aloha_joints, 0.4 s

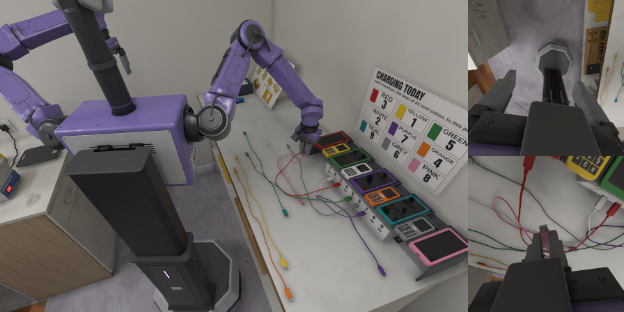R joints 132 18 -62 116 71 -47 -61, 228 -586 145, 0 0 -100, -59 -81 0, 15. L joints 156 43 60 107 97 120 -167, 388 173 488, 0 0 -100, 0 -100 0, 94. Torso joints 833. Base. Camera -519 -354 828, 73 7 -67, 2 -100 -9
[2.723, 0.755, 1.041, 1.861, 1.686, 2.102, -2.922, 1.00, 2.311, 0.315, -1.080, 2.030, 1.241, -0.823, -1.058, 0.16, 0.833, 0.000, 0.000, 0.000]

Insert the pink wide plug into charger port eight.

[2.725, 0.753, 1.042, 1.859, 1.686, 2.104, -2.924, 1.00, 2.333, 0.560, -1.314, 1.932, 1.283, -0.911, -1.014, 0.00, 0.832, 0.000, 0.000, 0.000]
